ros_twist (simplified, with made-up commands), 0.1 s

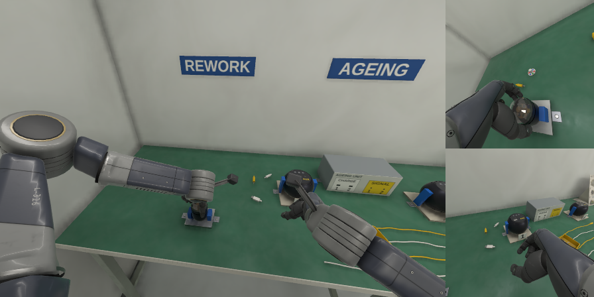R 472 -125 940, 34 41 -85, 77 -63 0, 14, tips 15 26 125, 15 67 125, 6 43 75, -10 40 67, -22 39 60. L 515 162 855, 0 0 -100, -85 -53 0, 62, tips 15 -8 125, 24 -85 126, 6 -85 126, -10 -40 66, -21 -39 59. Base. Camera 121 13 1373, 82 13 -56, 16 -99 0

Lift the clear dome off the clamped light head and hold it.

right_twist: {linear: {x: -0.001, y: 0.003, z: 0.001}, angular: {x: 0.00, y: 0.00, z: 0.00}}
right_gripper: {position: 0.014}
right_thumb: {thumb_x: 0.000, thumb_y: 0.000, thumb_z: 0.000}
right_index: {index_x: 0.000, index_y: 0.000, index_z: 0.000}
right_middle: {middle_x: 0.000, middle_y: 0.000, middle_z: 0.000}
right_ring: {ring_x: 0.000, ring_y: 0.000, ring_z: 0.000}
right_little: {little_x: 0.000, little_y: 0.000, little_z: 0.000}
left_twist: {linear: {x: 0.000, y: 0.000, z: 0.000}, angular: {x: -0.02, y: 0.01, z: -1.78}}
left_gripper: {position: 0.062}
left_thumb: {thumb_x: 0.000, thumb_y: 0.000, thumb_z: 0.000}
left_index: {index_x: 0.000, index_y: 0.000, index_z: 0.000}
left_middle: {middle_x: 0.000, middle_y: 0.000, middle_z: 0.000}
left_ring: {ring_x: 0.000, ring_y: 0.000, ring_z: 0.000}
left_little: {little_x: 0.000, little_y: 0.000, little_z: 0.000}
cmd_vel: {linear: {x: 0.000, y: 0.000}, angular: {z: 0.00}}
